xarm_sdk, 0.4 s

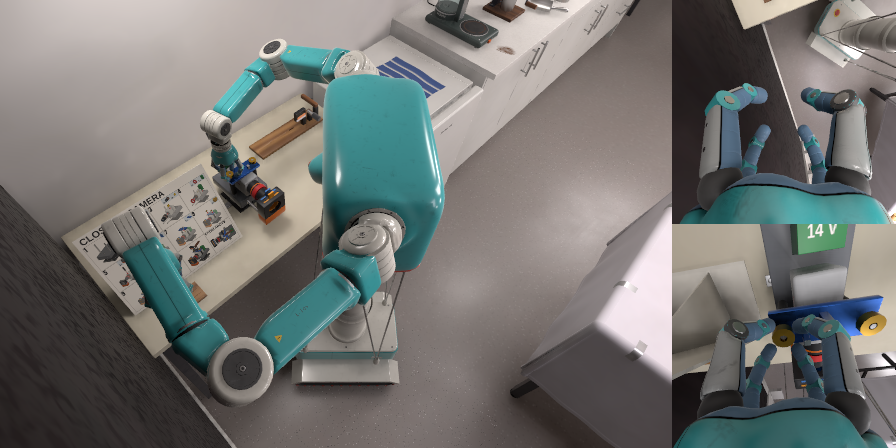R 434 -248 992, -2 0 -100, -99 14 2, 30, tips 0 -22 124, 22 0 123, 0 21 123, -22 0 123. L 442 300 1261, 0 0 -100, -29 -96 0, 53, tips 0 33 123, 33 0 123, 0 -33 123, -33 0 123. Base. Camera 136 676 2064, -4 -56 -83, -100 1 4
right.set_servo_cartesian([434.3, -247.8, 991.6, 179.1, -0.3, -98.2])
right.set_gripper_position(204)
right.move_thumb(0.0, -22.2, 123.7)
right.move_index(21.7, 0.0, 122.9)
right.move_middle(0.0, 21.5, 123.4)
right.move_ring(-21.5, 0.0, 123.0)
left.set_servo_cartesian([442.0, 300.3, 1260.8, -180.0, 0.2, -17.1])
left.set_gripper_position(358)
left.move_thumb(0.0, 33.1, 122.9)
left.move_index(32.7, 0.0, 122.8)
left.move_middle(0.0, -33.4, 123.2)
left.move_ring(-33.0, 0.0, 122.8)
base.move(0.0, 0.0, 0.0)

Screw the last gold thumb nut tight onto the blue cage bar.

right.set_servo_cartesian([434.5, -247.8, 991.9, 179.1, -0.3, -98.2])
right.set_gripper_position(55)
right.move_thumb(0.0, -13.4, 121.2)
right.move_index(14.2, 0.0, 120.8)
right.move_middle(0.0, 12.0, 120.4)
right.move_ring(-12.6, 0.0, 120.7)
left.set_servo_cartesian([442.1, 300.3, 1260.7, -180.0, 0.2, -17.1])
left.set_gripper_position(357)
left.move_index(32.3, 0.0, 122.9)
left.move_middle(0.0, -33.3, 123.2)
left.move_ring(-32.9, 0.0, 122.8)
